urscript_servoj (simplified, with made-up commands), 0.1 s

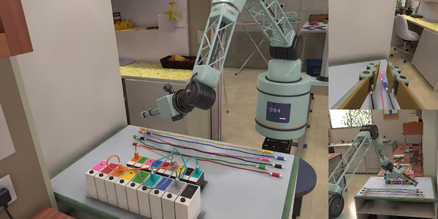R joints 12 54 94 -70 71 -31, 756 -464 123, -29 -85 -45, -94 34 -5, 20. Torso joints 49. Base. Camera 1692 170 597, -80 -47 -38, -48 87 -7
servoj([0.2129, 0.9361, 1.6356, -1.2204, 1.2447, -0.5429])
rq_move(225)
set_torso([0.049])
set_base([0.000, 0.000, 0.0000])

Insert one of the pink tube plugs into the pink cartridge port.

servoj([0.2265, 0.9979, 1.6623, -1.3350, 1.2696, -0.4983])
set_base([0.000, 0.000, 0.0001])
